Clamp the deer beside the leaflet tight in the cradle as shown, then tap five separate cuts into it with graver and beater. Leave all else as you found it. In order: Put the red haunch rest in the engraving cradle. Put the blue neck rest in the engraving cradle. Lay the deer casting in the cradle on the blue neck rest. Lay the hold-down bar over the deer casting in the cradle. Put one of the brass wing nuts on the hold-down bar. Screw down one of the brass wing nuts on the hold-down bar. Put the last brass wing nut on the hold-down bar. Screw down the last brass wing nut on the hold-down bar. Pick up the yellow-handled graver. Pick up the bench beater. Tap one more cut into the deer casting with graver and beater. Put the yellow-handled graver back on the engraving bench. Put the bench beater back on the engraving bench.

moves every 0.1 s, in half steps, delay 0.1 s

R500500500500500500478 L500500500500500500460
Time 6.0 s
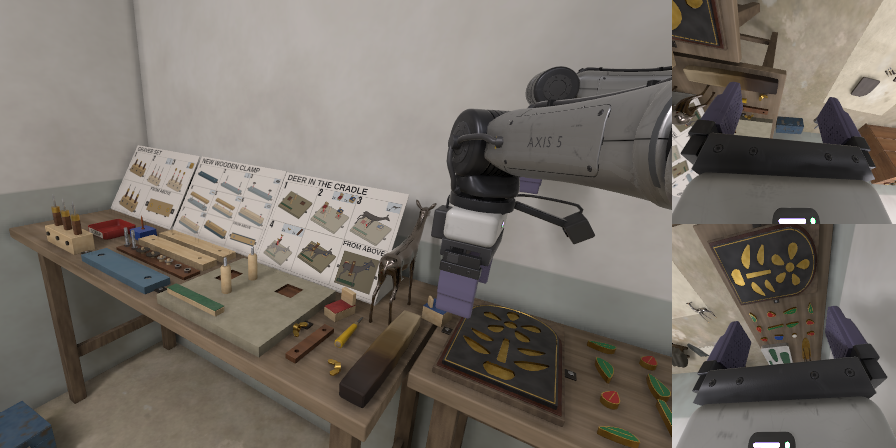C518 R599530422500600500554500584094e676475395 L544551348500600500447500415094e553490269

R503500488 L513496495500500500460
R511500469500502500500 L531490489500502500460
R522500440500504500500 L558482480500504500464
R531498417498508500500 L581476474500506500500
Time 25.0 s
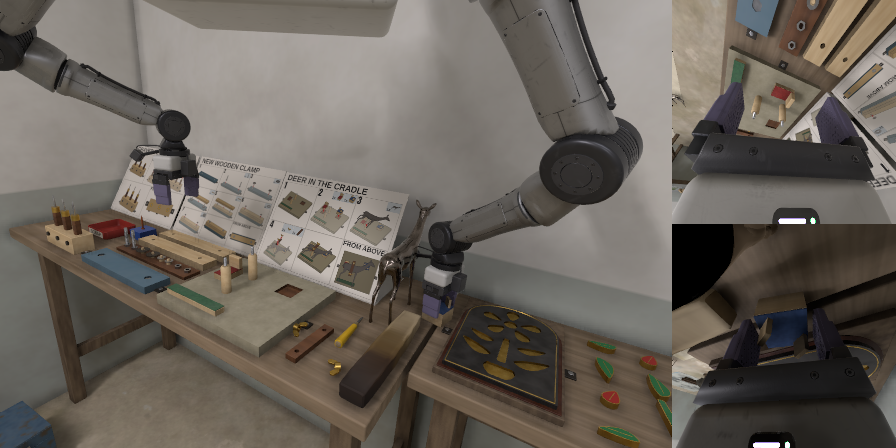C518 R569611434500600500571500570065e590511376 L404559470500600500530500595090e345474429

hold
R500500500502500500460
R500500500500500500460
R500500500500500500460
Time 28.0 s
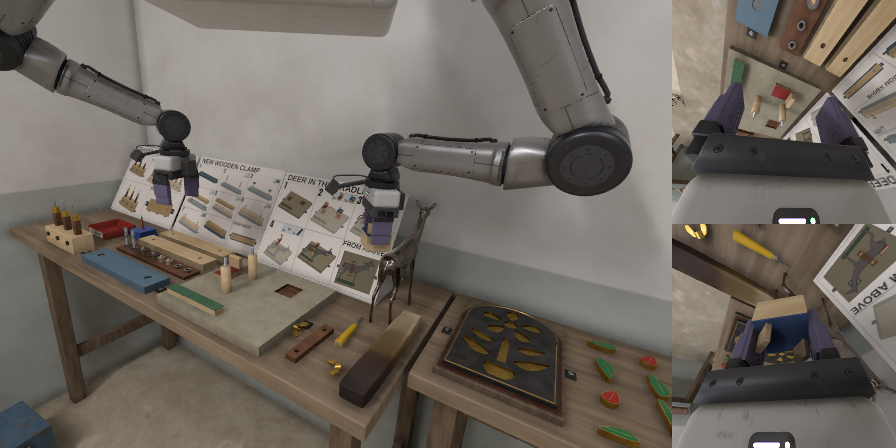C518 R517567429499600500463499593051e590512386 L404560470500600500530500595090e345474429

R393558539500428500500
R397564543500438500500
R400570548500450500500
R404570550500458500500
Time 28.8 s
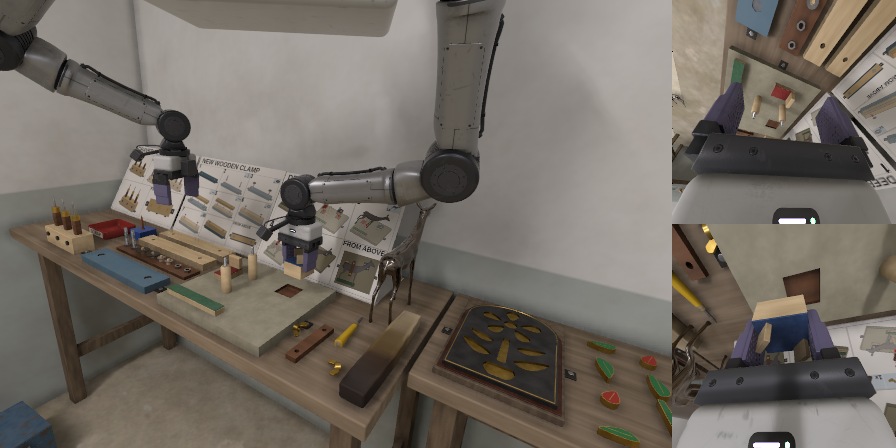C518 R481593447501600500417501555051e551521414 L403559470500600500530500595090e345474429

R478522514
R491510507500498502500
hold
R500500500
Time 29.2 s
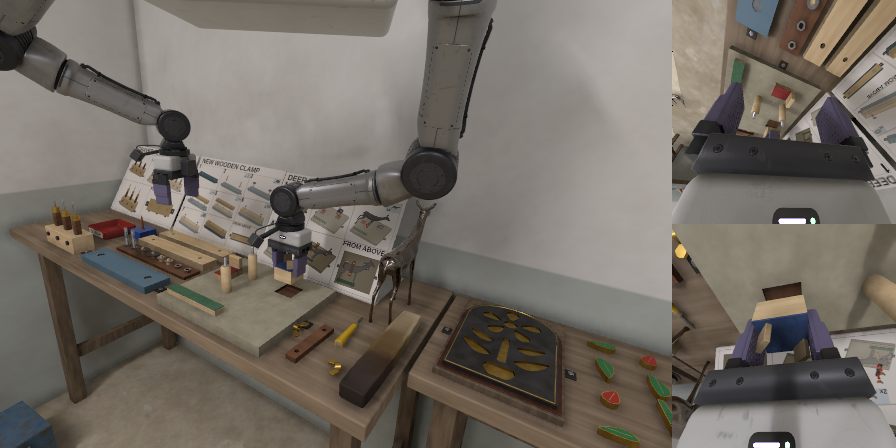C518 R478596449500600500415500553051e547521416 L404560470500600500530500595090e345474429

R500500500
hold
hold
R500514500
R502530500502502498500
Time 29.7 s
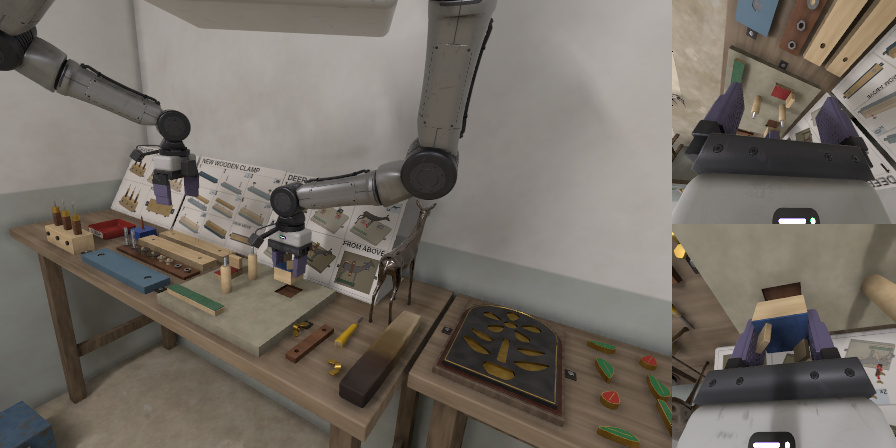C518 R478597449500600500415500553051e546521416 L404560470500600500530500595090e345474429

R502532500
R500526500
R500522502
R500520500
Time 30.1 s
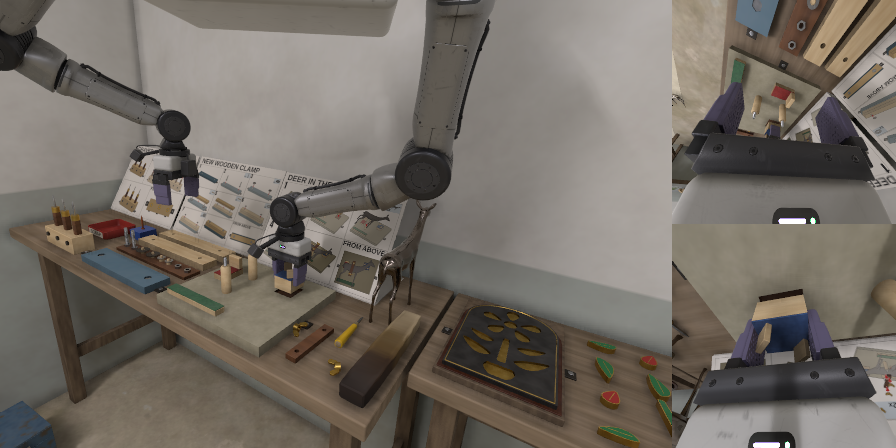C518 R478603449501600501416500554051e543522416 L404559470500600500530500595090e345474429

R500518500
R500518500
R500512500
hold
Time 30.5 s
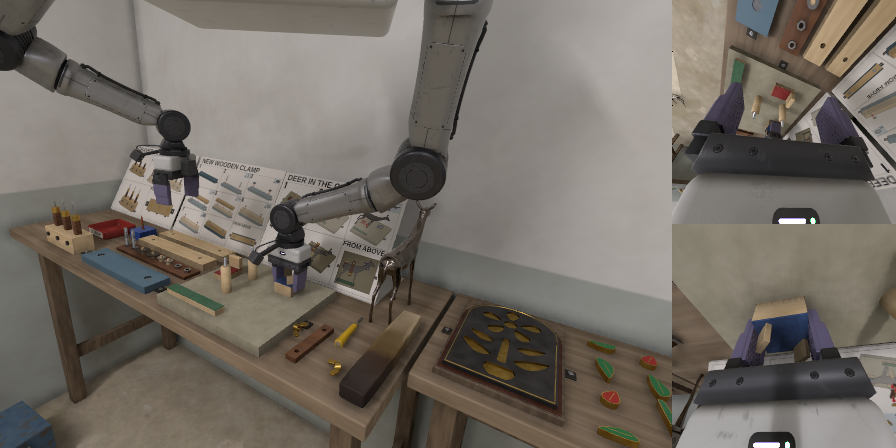C518 R478606449501600500416500554051e541522415 L404559470500600500530500595090e345474429

hold
hold
hold
R500502500500500500512
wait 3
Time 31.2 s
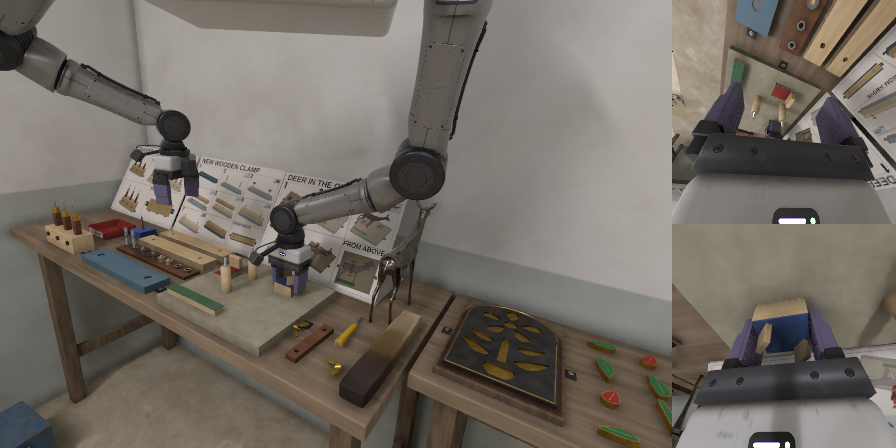C518 R478607449500600500416500554063e541522415 L404560470500600500530500595090e345474429

hold
hold
R500486500
R500464500
R502446500504500500509
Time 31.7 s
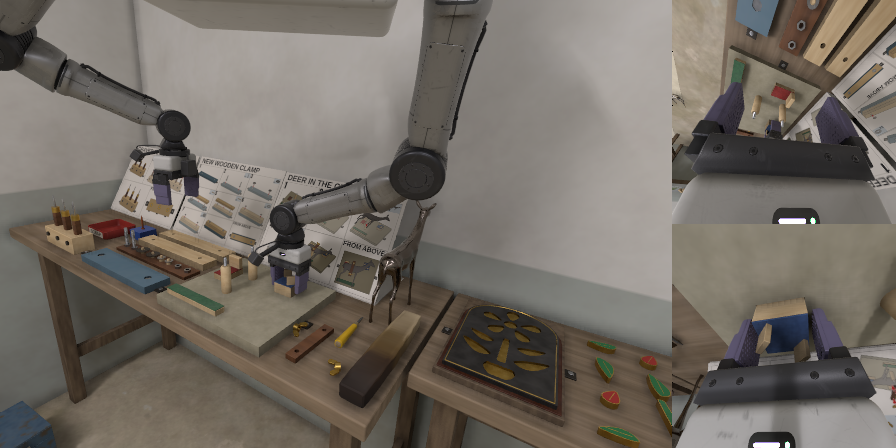C518 R478605449500600500416500554063e543522415 L404559470500600500530500595090e345474429

R504438500510500501500
R521432496520502502500e557502476
R544424487532504503500
R567418479544502507500
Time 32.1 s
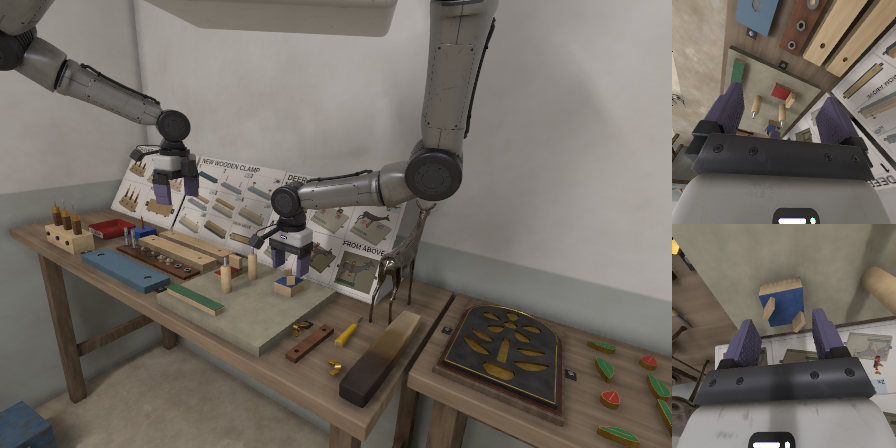C518 R480591449499599511416493554072e555522411 L403559470500600500530500596090e345474429

R581418474551500508500
R591420476557498510500
R597424474559494510500
R601430477561488513500
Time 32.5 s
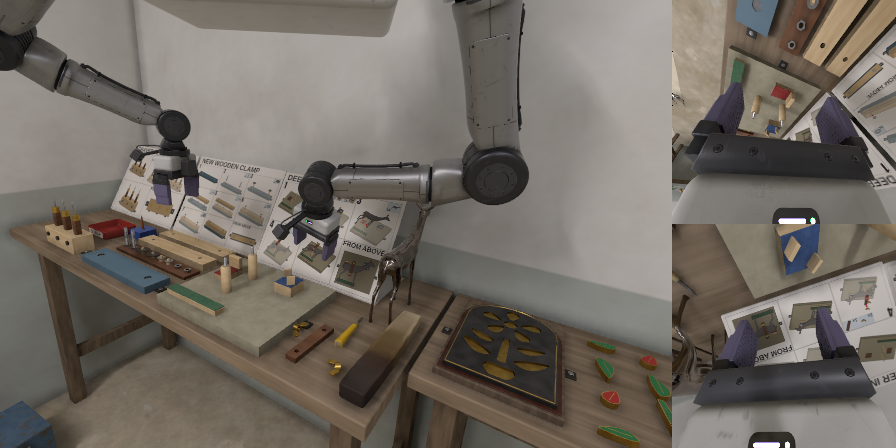C518 R500572443492586551417466544072e581516398 L404559470500600500530500595090e345474429

R603434479563482515500
R601440481560478519500
R596448482554472524500
R592460486545470527500e593406462
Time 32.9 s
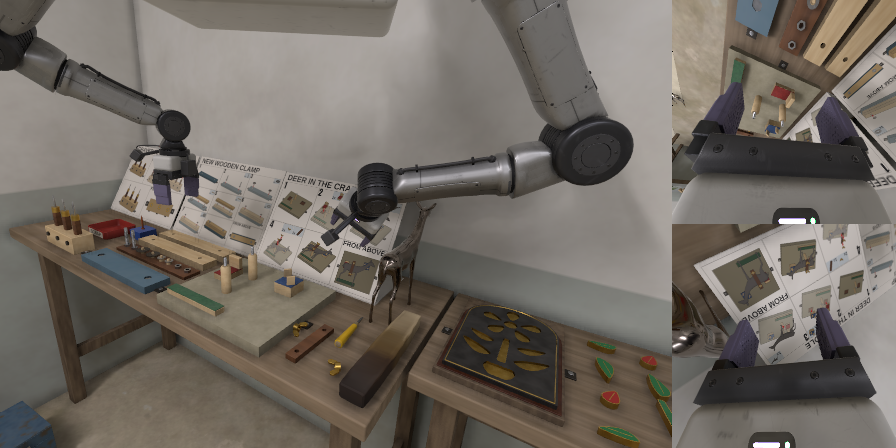C518 R518561440476560577418445518072e605499385 L404560470500600500530500595090e345474429

R588474489535468530500e576412484
R581482493527466531500e561422511
R577494498518466534500e545436531
R572506504510468535500e527454547
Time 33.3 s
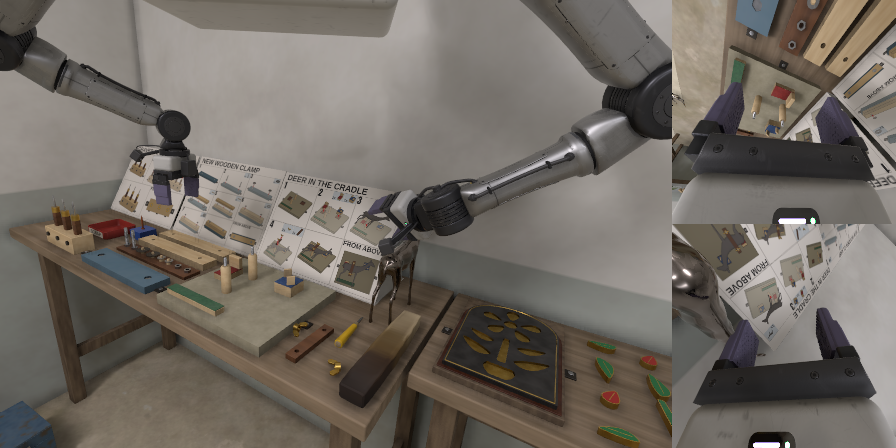C518 R536555438448533579432428485072e618483386 L404560470500600500530500595090e345474429

R568516507504470537500e514470558
R572532520498470542500e499492570
R581550533491470545500e478522572
R576564544488474539500
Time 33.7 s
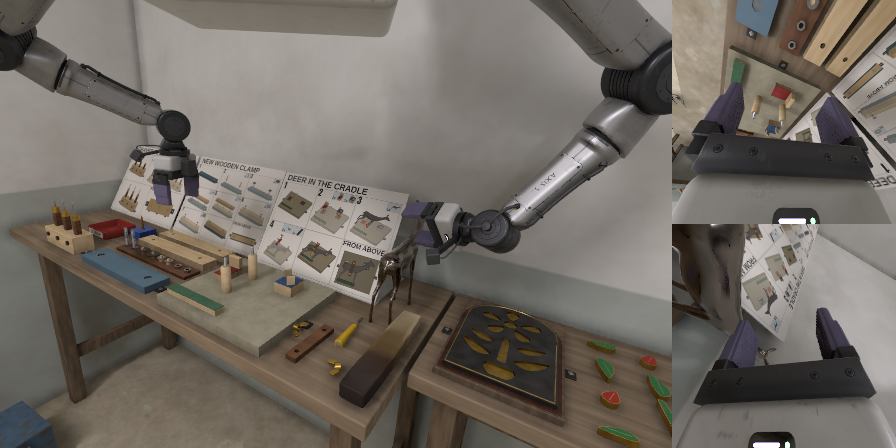C518 R552560440426513566459413472072e618482399 L404560470500600500530500595090e345474429

R563572547489480531500
R544564541490486521500
R527548531493492513500
R514528520495498508500
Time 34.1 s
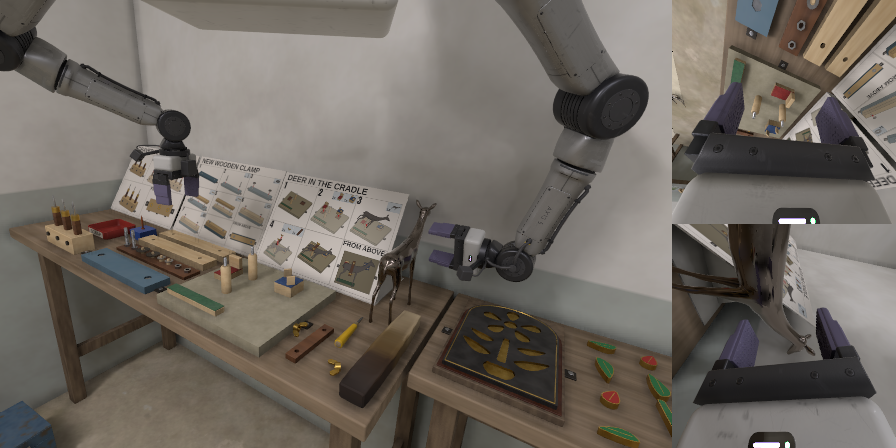C518 R565574450415501553483405475072e607494408 L404559470500600500530500596090e345474429

R507516509
R502506504500502502500
hold
R500502502
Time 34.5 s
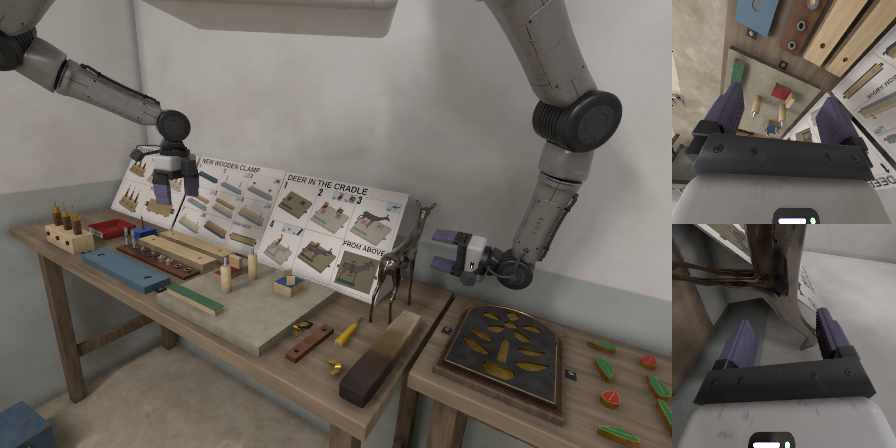C518 R566576451415500553485404475072e604496409 L404560470500600500530500595090e345474429

R500502500
hold
hold
hold
R483502506
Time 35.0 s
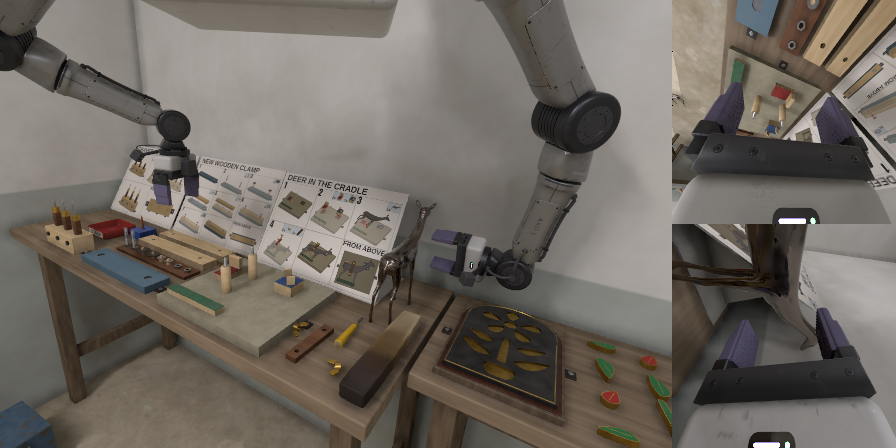C518 R565576451416500554484404475072e604496409 L404560470500600500530500595090e345474429

R466502515
R453502521
R453502523
R455502525
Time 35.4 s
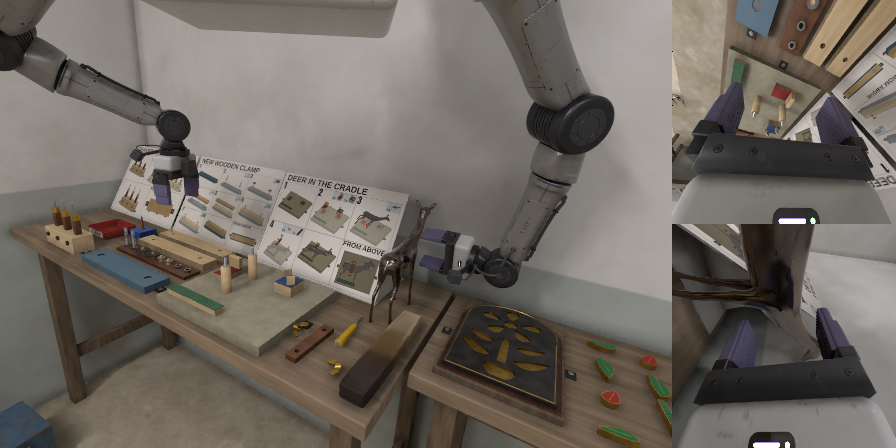C518 R556577455416500554484404475072e602497411 L404560470500600500530500595090e345474429

R457500526
R461500522
R470502515
R481502506
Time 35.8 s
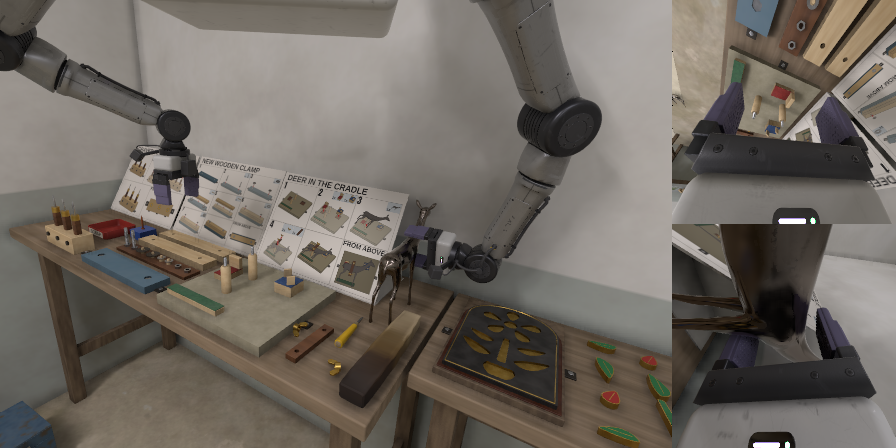C518 R549577459416500554484404475072e600499414 L404560470500600500530500595090e345474429

hold
hold
R502500500500500500460
R500500500500500500460
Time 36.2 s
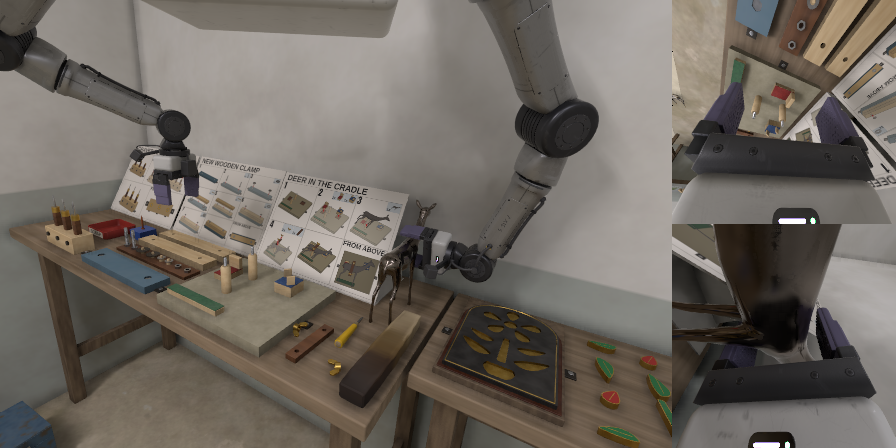C518 R548577459416500554484404475072e600499414 L404560470500600500530500595090e345474429

R500500500500500500460
R500500500500500500460
R500500500500500500460
R500500500500500500460
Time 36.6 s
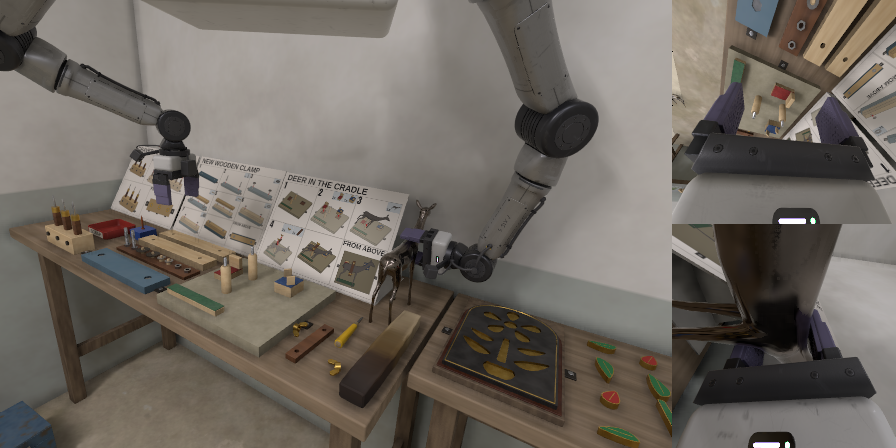C518 R549577460416500554484404475052e599499414 L404559470500600500530500595090e345474429

R498500498500500500490
R498500498498500500490
R498500498498500500490
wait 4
R498480498
R496458498
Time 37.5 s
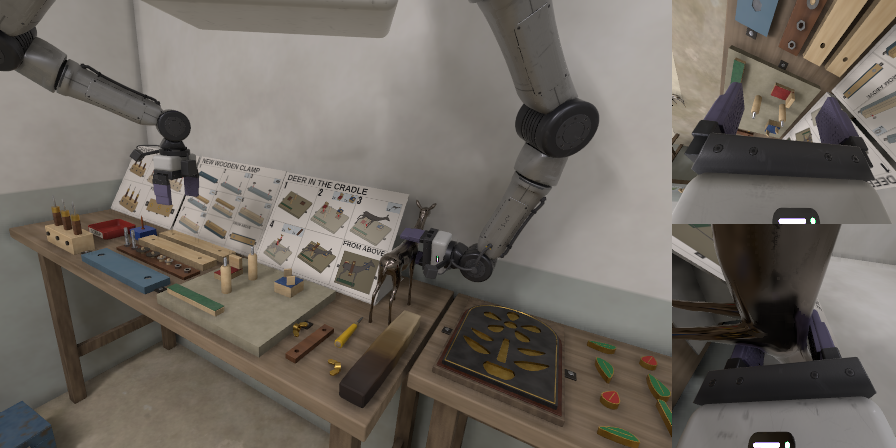C518 R548577459416500554484404475052e601498414 L404559470500600500530500595090e345474429

R494436499496508500500
R486424501492518499500
R465424490486530497500
R446430482478538496500
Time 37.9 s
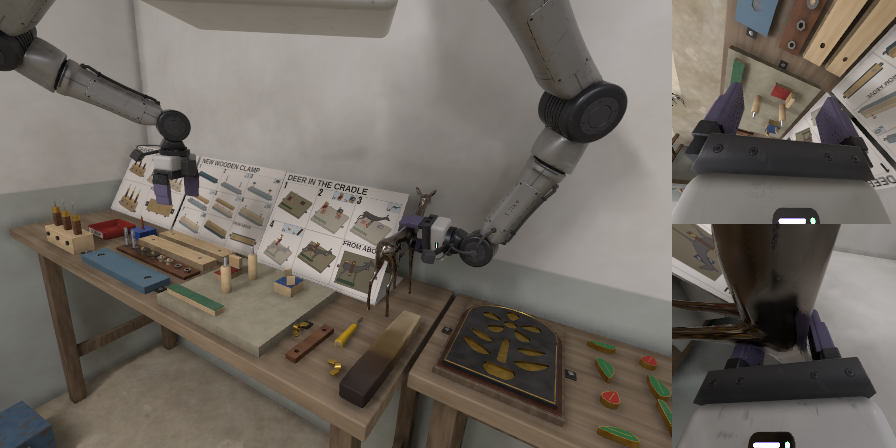C518 R546564459421504561479404479052e612488408 L404559470500600500530500595090e345474429

R434444477472542497500
R432458479468542499500
R434472479464540500500e488524463
R436482479461538504500e478532478
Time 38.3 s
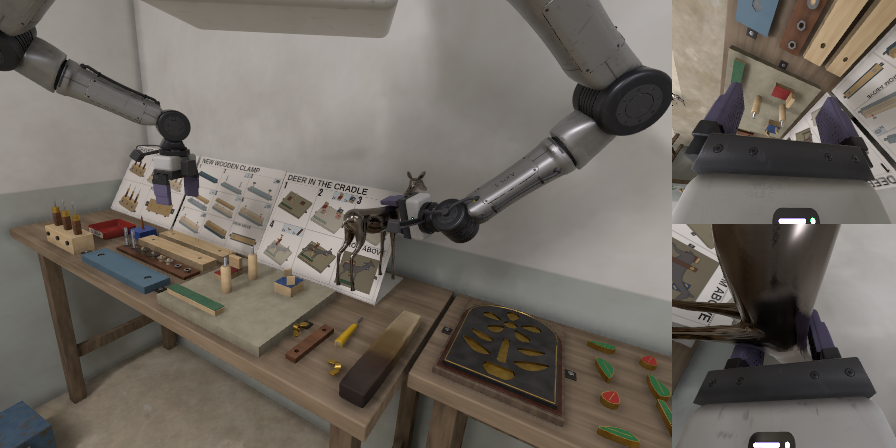C518 R533555454444521580472404505052e613489397 L404559470500600500530500595090e345474429

R438488481459536506500e471538491
R438494481455534505500
R440498481453530507500
R440502479453528511500
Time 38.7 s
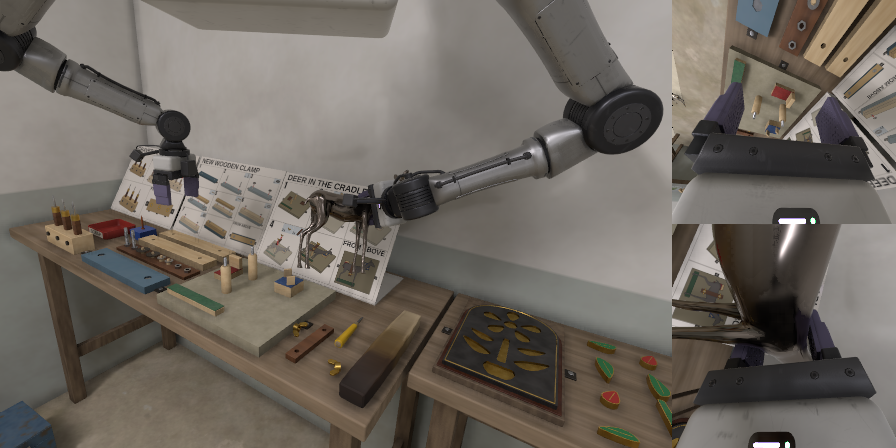C518 R520554451466545583479411540052e606498397 L404560470500600500530500595090e345474429

R440504479450528513500
R440506481451526511500
R437508483451524511500
R435508485451522511500e436538533
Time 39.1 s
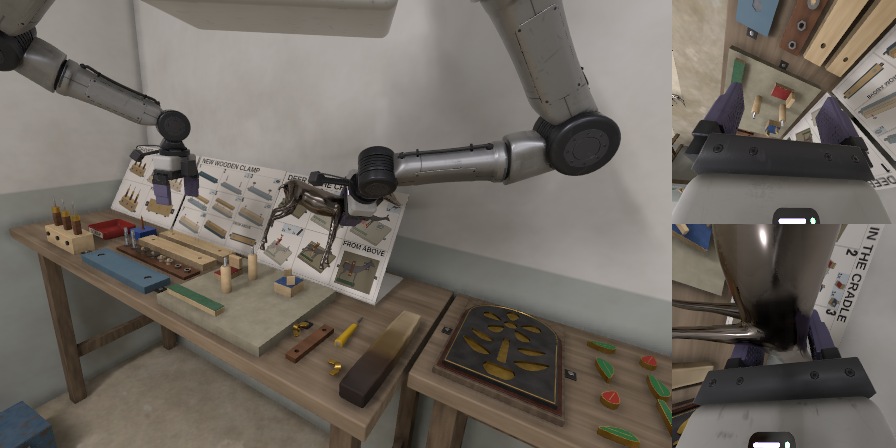C518 R507556447478570568495430571052e594508401 L404560470500600500530500595090e345474429

R433512485449520509500e430536535
R431514487449520509500e424536532
R427518488451520507500e414536529
R420522492451518503500e404534530
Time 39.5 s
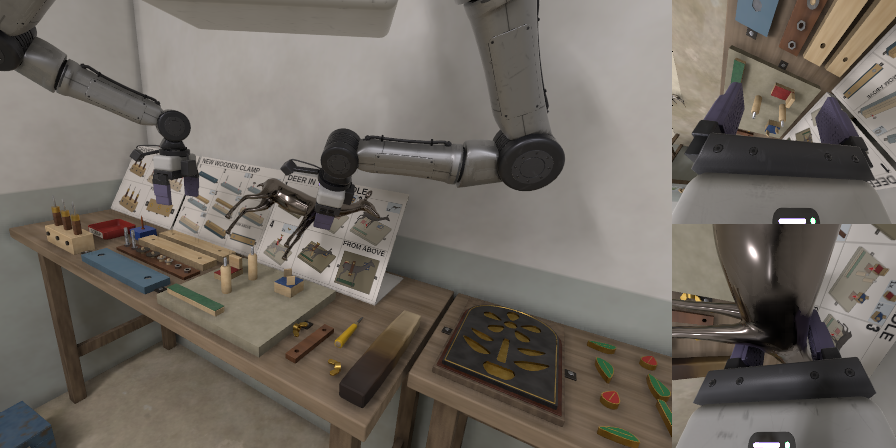C518 R493559444484590541511460591052e578516408 L404560470500600500530500595090e345474429

R414528497454516499500e392530531
R409532504458516496500
R410538511467512492500
R416538517477508493500
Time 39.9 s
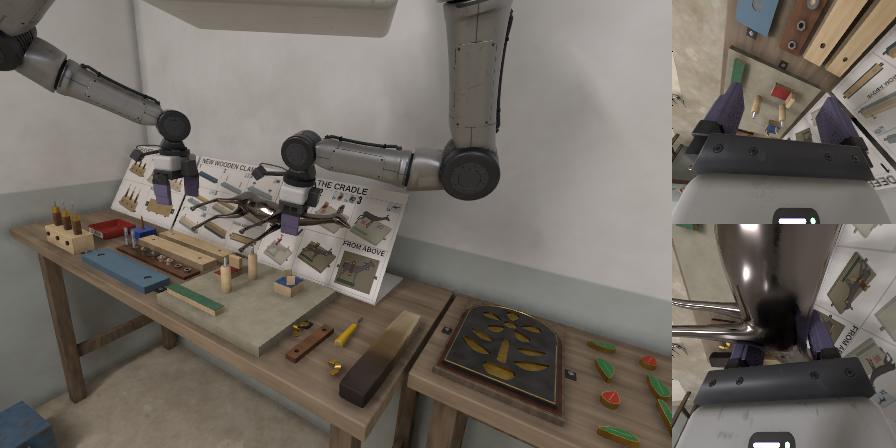C518 R473568444493599508522493597052e554521415 L404560470500600500530500595090e345474429

R438530516486506497500
R458518514492504499500
R481508508
R489500505500500502500
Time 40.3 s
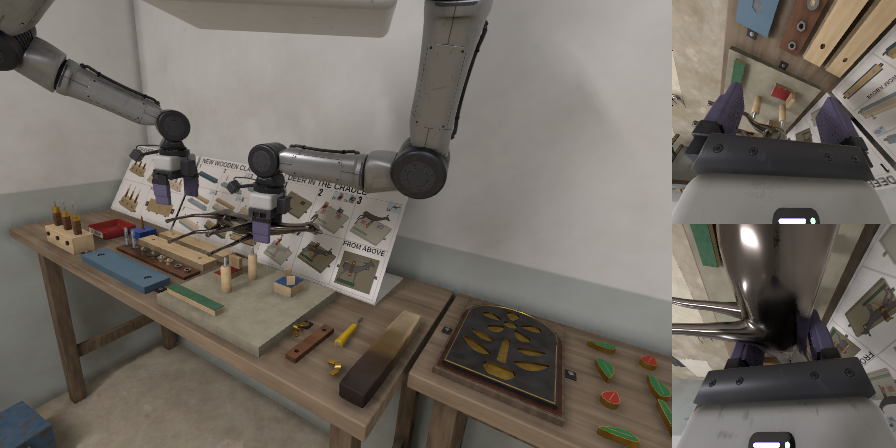C518 R463574446497600500525501597052e541521418 L404560470500600500530500595090e345474429

hold
R498496502
R500496502504500504500
R500496502
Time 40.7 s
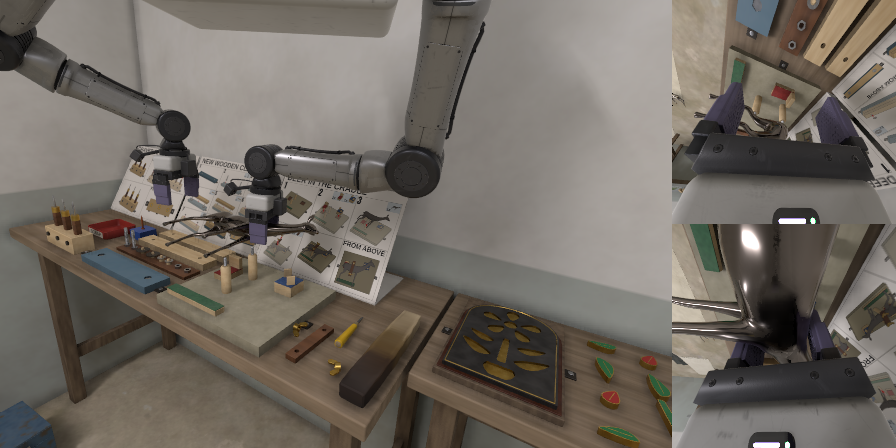C518 R463574447497600500525501597052e540521418 L404560470500600500530500595090e345474429

hold
hold
hold
hold
R498516502
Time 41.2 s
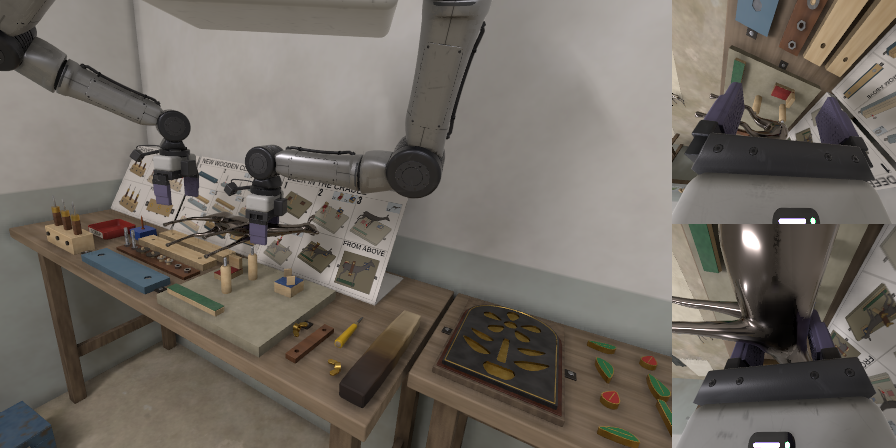C518 R463575447497600500525501597052e540521418 L404560470500600500530500595090e345474429

R496538502502500504500
R494554499
R494556499501500506500
R498554500
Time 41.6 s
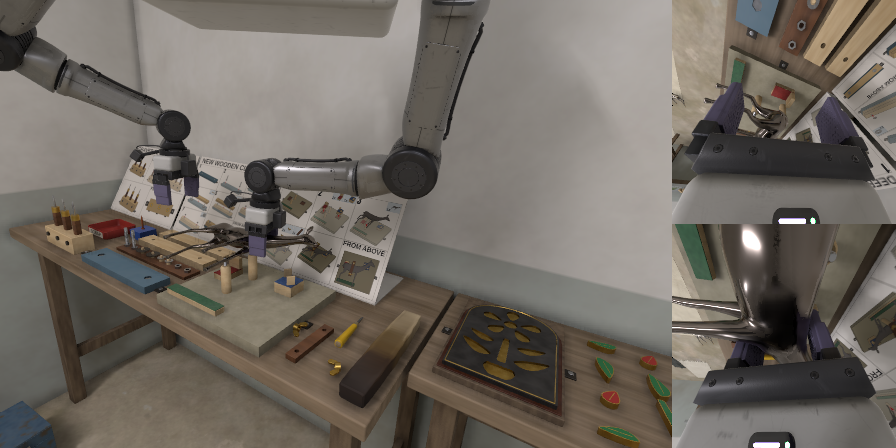C518 R462586447496600500525501597052e537522416 L404560470500600500530500595090e345474429

R500550502
R498550502
R498548502
R500542500
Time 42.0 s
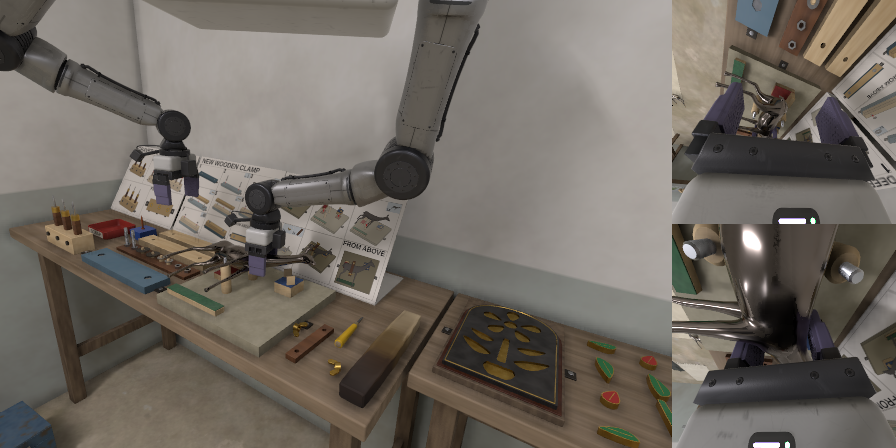C518 R462597447495600500525501597052e533522415 L404560470500600500530500595090e345474429

R500532500
R500524500
R500518502
R500508502
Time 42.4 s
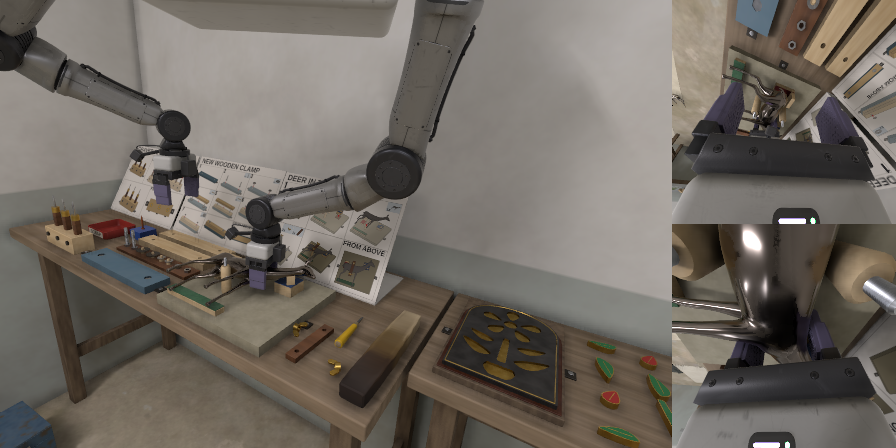C518 R462604447494600501525501597052e531522415 L404560470500600500530500595090e345474429

R502502500
hold
hold
R502504498498502496510
R502504498498502496509
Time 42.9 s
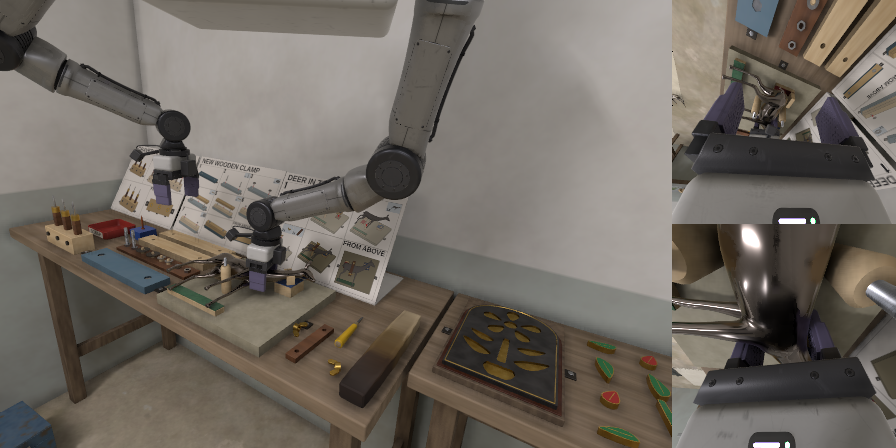C518 R462604447494600501525500597052e530522414 L404560470500600500530500595090e345474429

R502504498498500498500
R502502500
hold
hold
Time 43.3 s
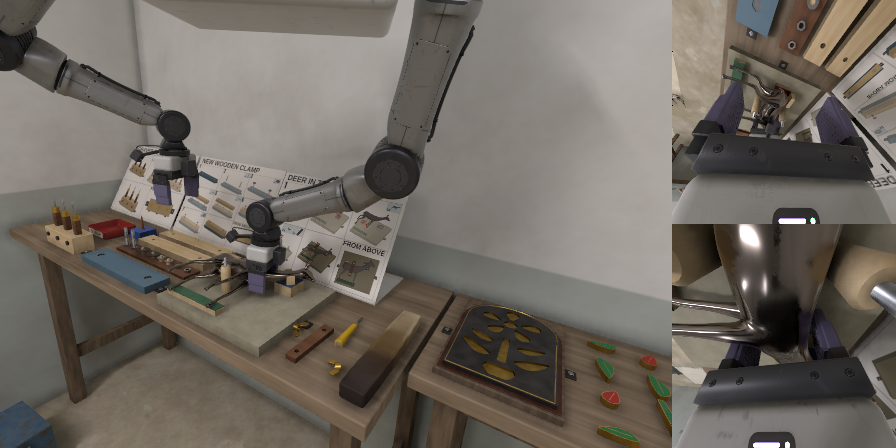C518 R462605447495600500525501597061e530522415 L404560470500600500530500595090e345474429

hold
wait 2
R502476500
R502450500500500500509
R502432500
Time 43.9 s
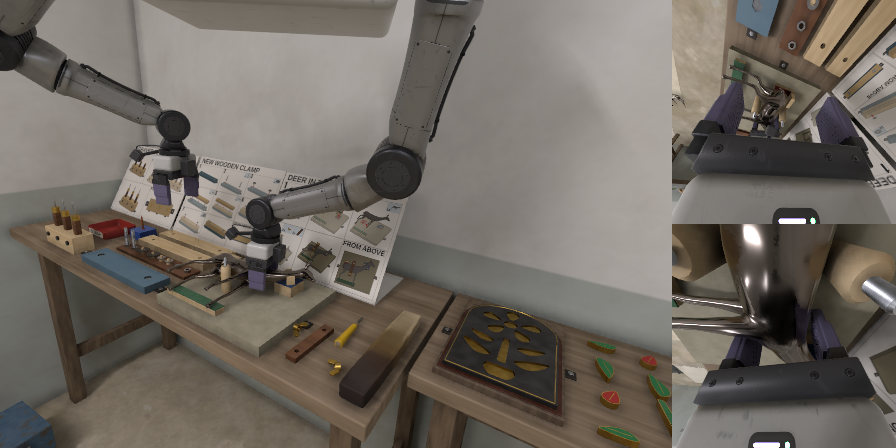C518 R462600447495600500525501597061e533522415 L404560470500600500530500595090e345474429

R504428498500502500500e535498508
R517430492500512500500
R538438484498524498500
R564444467498536498500
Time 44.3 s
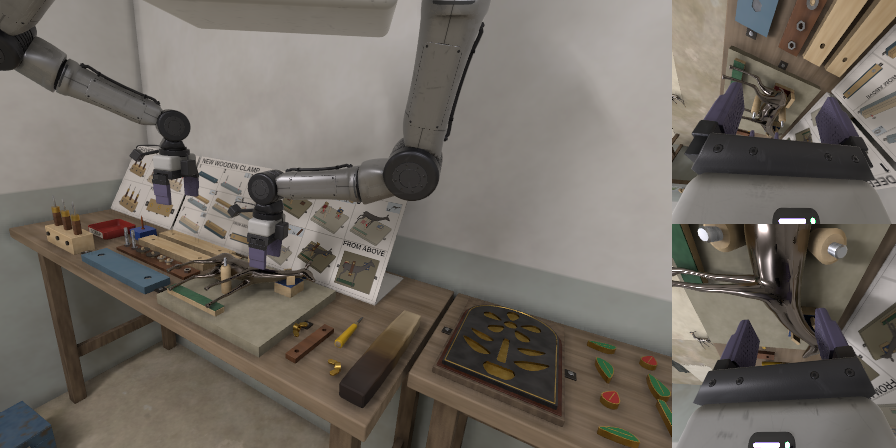C518 R466585445495600501533501594070e542523413 L404559470500600500530500595090e345474429

R585444455500546498500
R602450449500556498500
R606456447498562498500
R606460445498568498500
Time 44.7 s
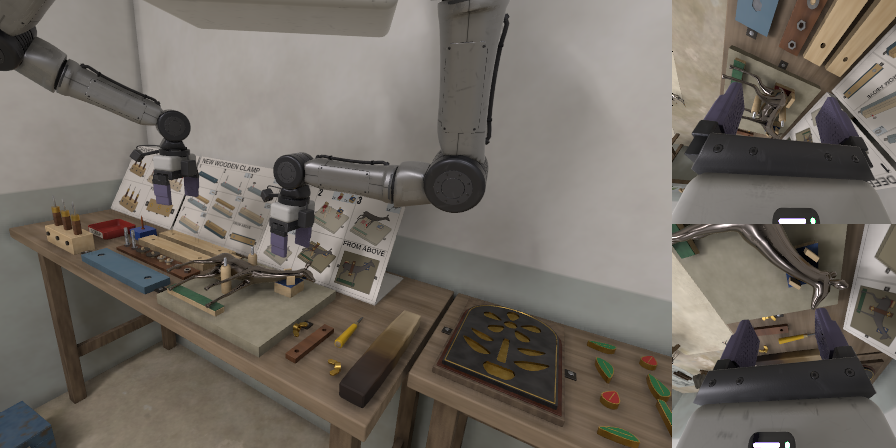C518 R485575435496600502565501576070e560524398 L404560470500600500530500595090e345474429

R609464443498572498500
R611468441498574498500
R611470443498574498500
R611470443498572498500
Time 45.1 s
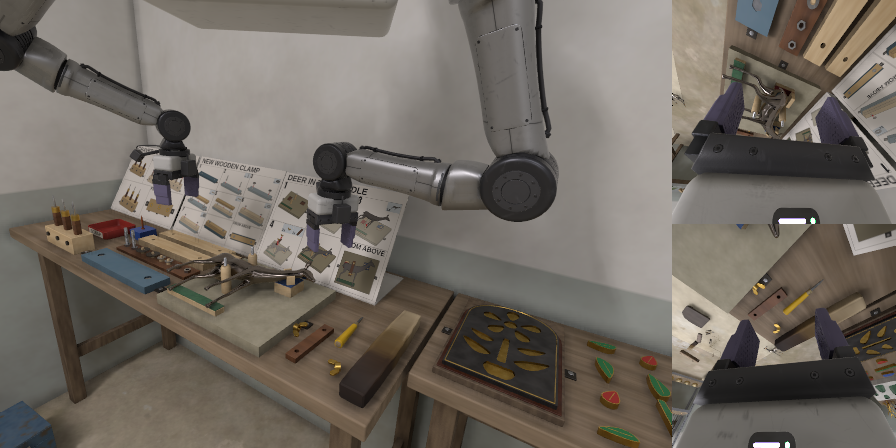C518 R507567423498600502594501533070e576519377 L404560470500600500530500595090e345474429

R611472441498568498500e578446410
R611476441498560498500
R611478443498552498500
R606478445498542498500
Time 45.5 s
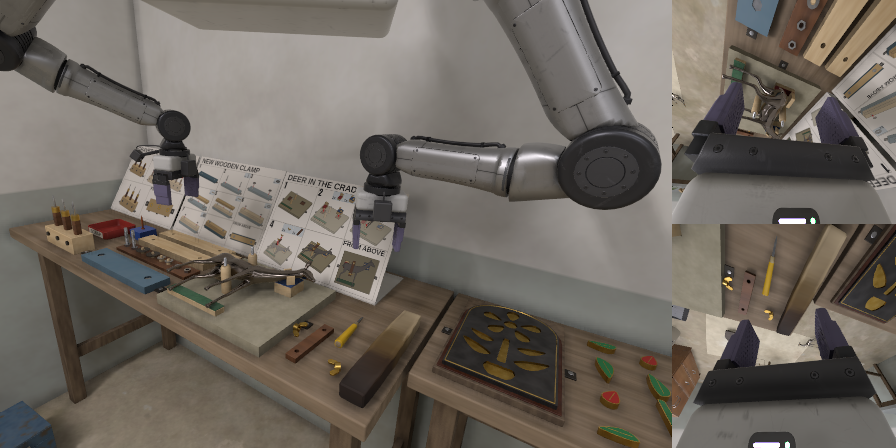C518 R530562411500600501599501489070e593506359 L404559470500600500530500595090e345474429

R598480448498534500500
R577486460500522500500
R555490472500514500500
R526494487
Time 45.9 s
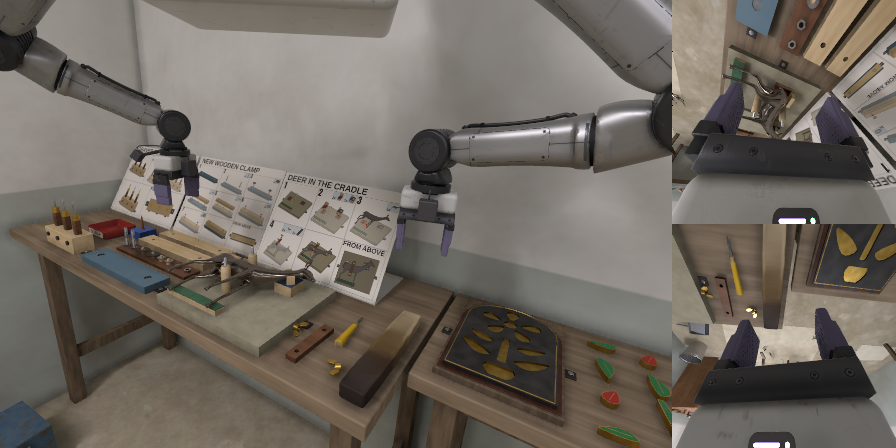C518 R547559402500600500596501471070e606489351 L404560470500600500530500595090e345474429

R509498495
hold
hold
B500500499
B500500492
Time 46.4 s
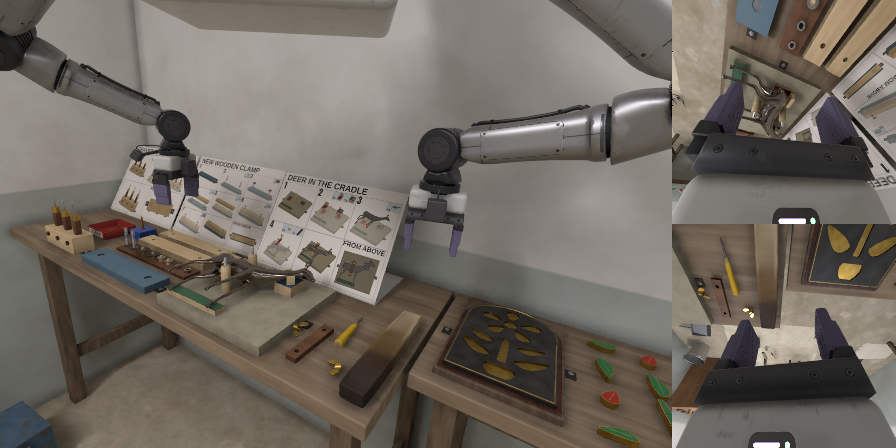C518 R548558402500600500596500471070e607488351 L404560470500600500530500595090e345474429

B500500479
B499499463
B499499448
B500499437
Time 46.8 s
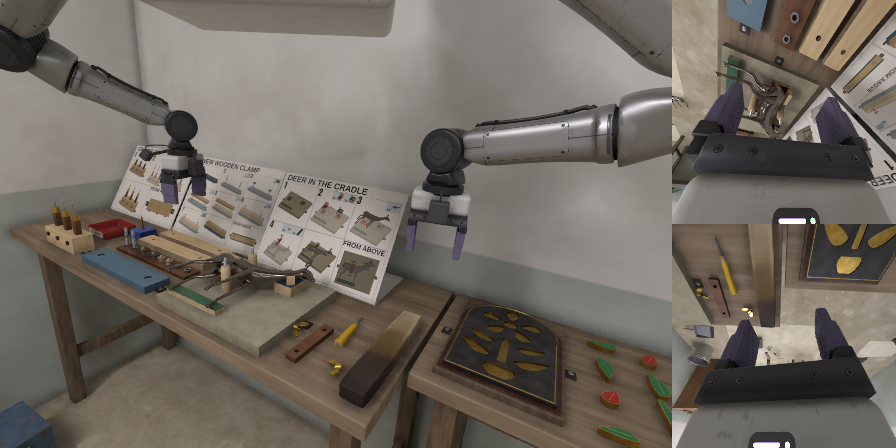C518 R549558396500600500593500464070e604488338 L411559475500600500537500593090e350474441

B500500430
B500500426
B500499426
B500499431
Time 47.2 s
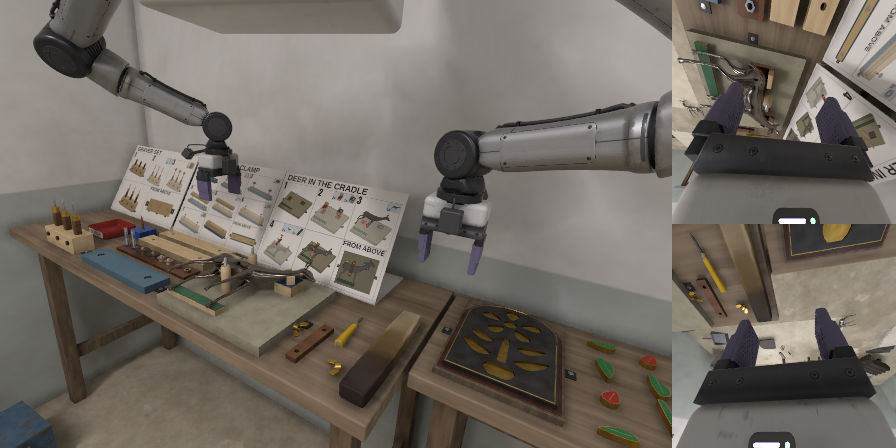C518 R551558382500600500584500445070e593488313 L432560487500600500555500584090e366474467

B500499439
B500499450
B500500463
B500500479
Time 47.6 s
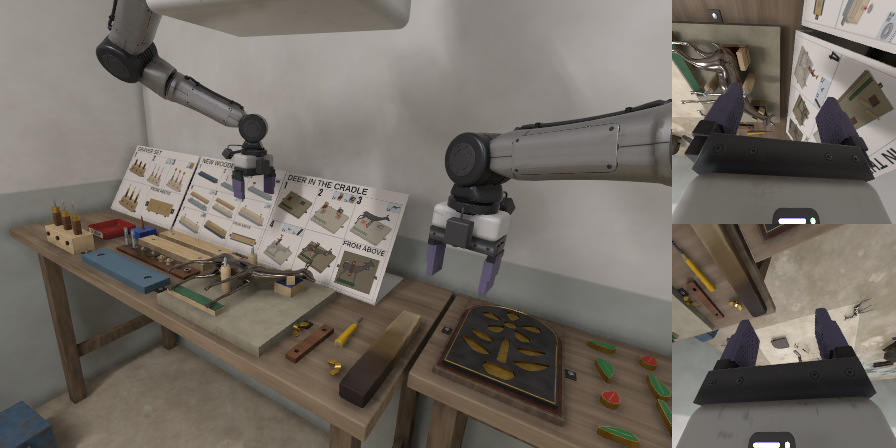C518 R551558370500600500573500432070e581488297 L451560494500600500568500573090e381474483

hold
hold
hold
hold
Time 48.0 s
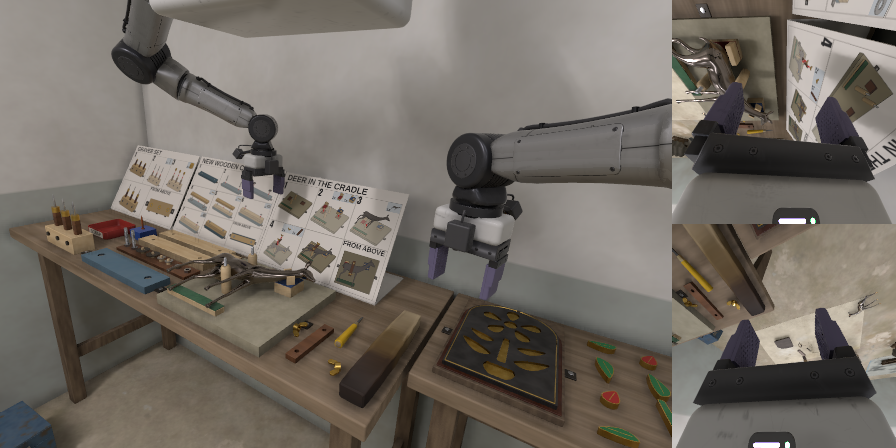C518 R551558368500600500572500431070e580488296 L453560494500600500570500572090e382474485

hold
L508508479500496500460
L519518456500490500460
L530530429500482500460
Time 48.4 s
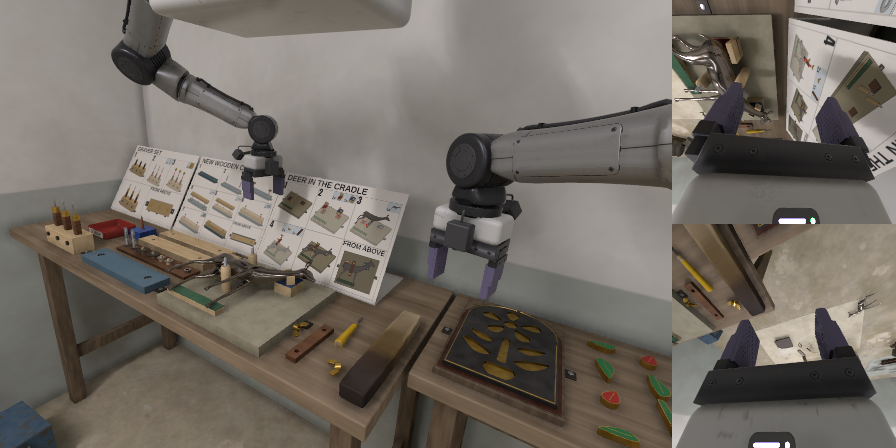C518 R551558368500600500572500431070e580488296 L456562488500600500566500575090e383477484

L536536411500474500500
L541540398500464500460
L541542396500454500463
L543544396500442500500
